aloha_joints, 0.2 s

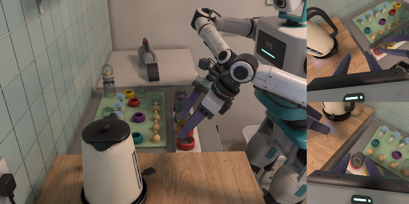R joints 106 -4 -103 93 -116 71 91, 505 140 111, 62 17 -77, 27 -96 0, 58. L joints 94 70 -78 105 -85 70 1, 541 285 182, 47 -33 -82, -58 -82 0, 58. Torso joints 326. Base. Camera 738 1024 679, -12 -87 -47, -99 16 -4
[1.643, 1.216, -1.358, 1.832, -1.482, 1.228, 0.019, 0.45, 1.847, -0.077, -1.796, 1.632, -2.028, 1.247, 1.583, 0.45, 0.326, 0.000, 0.000, 0.000]

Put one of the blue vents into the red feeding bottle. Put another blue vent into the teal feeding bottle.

[1.639, 1.188, -1.365, 1.821, -1.503, 1.217, 0.044, 0.45, 1.871, -0.076, -1.793, 1.631, -2.002, 1.244, 1.576, 0.45, 0.327, 0.000, 0.000, 0.000]
